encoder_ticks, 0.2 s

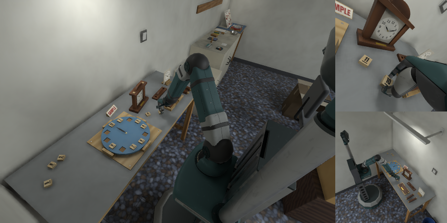R joints 35 44 112 -12 1, 524 -309 39, 1 1 -100, 81 -59 0, 15, tips 15 24 124, 15 65 126, 7 43 69. Torso joints 650. Base. Camera 70 435 847, 34 -65 -68, -84 -54 9
2449,2544,3320,1906,2059,15,15,24,124,15,65,126,7,43,69,650,0,0,2048

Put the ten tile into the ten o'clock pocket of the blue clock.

2438,2488,3340,1942,2059,0,16,35,122,17,55,123,7,43,66,650,0,0,2048
